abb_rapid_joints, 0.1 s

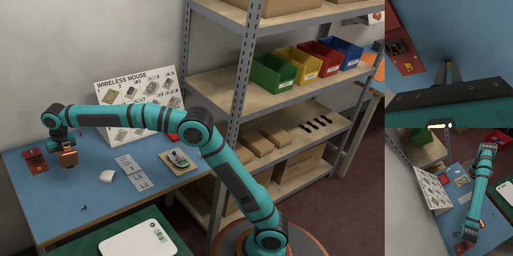R joints -19 33 68 0 78 -135, 927 297 818, 0 0 -100, -43 -90 0, 12. Camera -23 1036 1829, 36 -73 -58, -87 -49 8
MoveAbsJ [-18.9,33.4,67.9,-0.1,78.4,-135.4], vmax, fine, tool0;
g_MoveTo 11.8;

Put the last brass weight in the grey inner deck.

MoveAbsJ [-18.9,33.2,67.3,-0.1,79.3,-135.4], vmax, fine, tool0;
g_MoveTo 6.8;
